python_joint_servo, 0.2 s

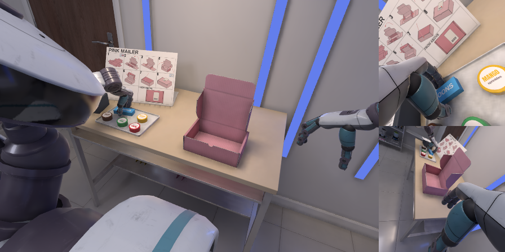R joints 81 71 -28 99 103 -83 -35, 676 -442 1007, -1 1 -100, 53 85 0, 110, tips 21 -8 153, 30 123 154, 6 123 155. L joints 97 59 -67 95 42 -72 45, 838 445 829, -3 22 -98, -98 -19 -1, 55, tips 21 -20 154, 30 -95 155, 6 -96 155. Torso joints 352. Base. Camera 43 -249 1445, 76 30 -58, 39 -92 4
right.servo_j([1.414, 1.235, -0.496, 1.737, 1.793, -1.450, -0.614])
right.gripper.move(0.110)
right.move_thumb(0.021, -0.008, 0.153)
right.move_index(0.030, 0.123, 0.154)
right.move_middle(0.006, 0.123, 0.155)
left.servo_j([1.688, 1.037, -1.172, 1.659, 0.735, -1.261, 0.783])
left.gripper.move(0.055)
left.move_thumb(0.021, -0.020, 0.154)
left.move_index(0.030, -0.095, 0.155)
left.move_middle(0.006, -0.096, 0.155)
torso.move(0.352)
base.move(0.000, 0.000, 0.000)

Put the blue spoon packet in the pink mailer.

right.move_index(0.030, 0.122, 0.155)
right.move_middle(0.006, 0.122, 0.155)
left.servo_j([1.688, 1.037, -1.171, 1.659, 0.734, -1.261, 0.783])
left.gripper.move(0.049)
left.move_thumb(0.021, -0.024, 0.154)
left.move_index(0.030, -0.091, 0.155)
left.move_middle(0.006, -0.092, 0.155)
